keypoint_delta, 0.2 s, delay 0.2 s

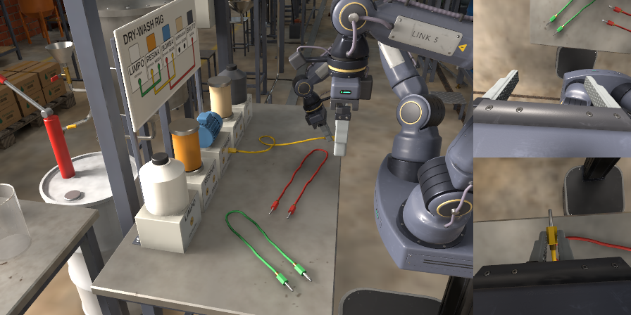R 312 719 1329, 46 88 -10, -22 0 -98, 16. L 181 363 681, 0 100 0, 23 0 97, 110. Base. Camera 1623, -2 51 86, 100 5 0

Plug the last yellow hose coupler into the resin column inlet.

R488500493496499471499499503 L500500500500500500500500500 B500500500
